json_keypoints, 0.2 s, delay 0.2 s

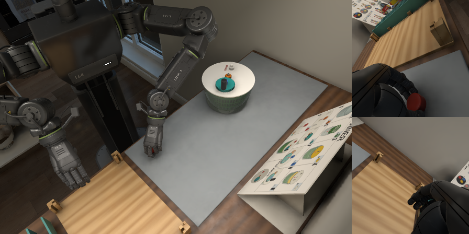R 514 -190 194, 0 0 -100, 100 0 0, 59, tips 13 3 105, 18 75 106, 3 75 105, -10 76 102, -24 78 91. L 459 41 22, 0 0 -100, -65 76 0, 23, tips 13 -21 105, 20 -57 106, 6 -56 106, -8 -34 55, -18 -33 50. Base. Camera 968 -89 804, -58 28 -77, 53 84 -10
{"right": {"points": [513.9, -189.6, 314.5, 474.1, -189.6, 194.5, 553.3, -189.7, 194.4], "thumb": [12.7, 3.4, 104.6], "index": [17.6, 75.1, 105.6], "middle": [3.4, 75.4, 105.3], "ring": [-10.4, 76.3, 102.2], "little": [-23.7, 78.1, 90.7]}, "left": {"points": [459.4, 40.6, 141.9, 445.3, 57.3, 21.9, 473.6, 24.4, 21.9], "thumb": [13.0, -20.6, 105.1], "index": [19.8, -57.0, 105.9], "middle": [5.6, -56.2, 105.7], "ring": [-8.1, -34.3, 55.3], "little": [-18.0, -32.7, 50.0]}, "base": [0.0, 0.0, 0.000]}

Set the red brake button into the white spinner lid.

{"right": {"points": [514.0, -189.8, 314.4, 474.0, -189.7, 194.5, 553.5, -189.8, 194.4], "thumb": [12.7, 3.5, 104.6], "index": [17.6, 75.3, 105.5], "middle": [3.4, 75.6, 105.3], "ring": [-10.5, 76.2, 102.2], "little": [-23.6, 78.1, 90.8]}, "left": {"points": [459.5, 40.6, 141.7, 450.9, 50.9, 21.7, 468.3, 30.8, 21.7], "thumb": [13.9, -34.8, 100.3], "index": [18.8, -49.2, 103.8], "middle": [4.6, -50.0, 102.5], "ring": [-8.1, -34.3, 52.3], "little": [-17.0, -32.7, 48.0]}, "base": [0.1, 0.0, 0.000]}
